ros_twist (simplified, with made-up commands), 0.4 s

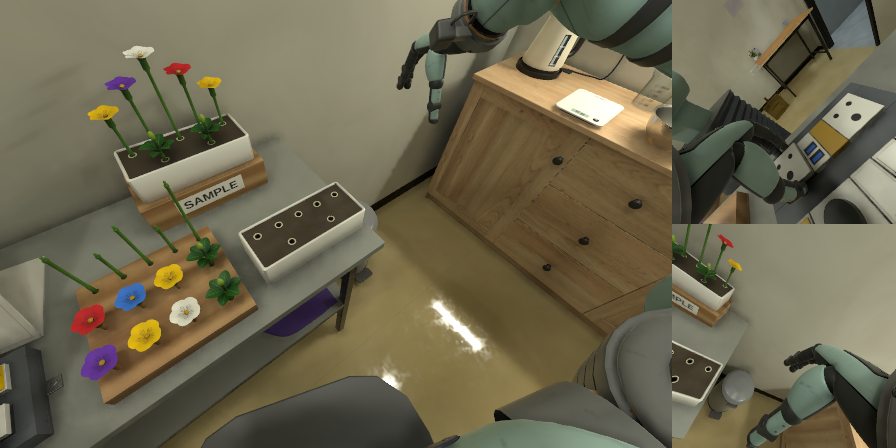R 487 -277 326, 0 0 -100, 100 0 0, 81, tips 13 -10 103, 18 89 104, 3 90 105. L 276 426 49, -2 2 -100, 93 36 -1, 40, tips 12 -12 104, 18 -64 105, 4 -65 105. Base. Camera 138 -24 551, 56 -21 -80, -30 -95 4

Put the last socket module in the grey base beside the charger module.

right_twist: {linear: {x: 0.000, y: 0.000, z: 0.000}, angular: {x: 0.00, y: 0.00, z: 0.00}}
right_gripper: {position: 0.081}
right_thumb: {thumb_x: 0.000, thumb_y: 0.000, thumb_z: 0.000}
right_index: {index_x: 0.000, index_y: 0.000, index_z: 0.000}
right_middle: {middle_x: 0.000, middle_y: 0.000, middle_z: 0.000}
left_twist: {linear: {x: 0.001, y: 0.001, z: -0.005}, angular: {x: 0.00, y: 0.00, z: 0.00}}
left_gripper: {position: 0.025}
left_thumb: {thumb_x: -0.003, thumb_y: 0.010, thumb_z: 0.003}
left_index: {index_x: 0.002, index_y: -0.007, index_z: 0.001}
left_middle: {middle_x: 0.000, middle_y: 0.000, middle_z: 0.000}
cmd_vel: {linear: {x: 0.000, y: 0.000}, angular: {z: 0.000}}
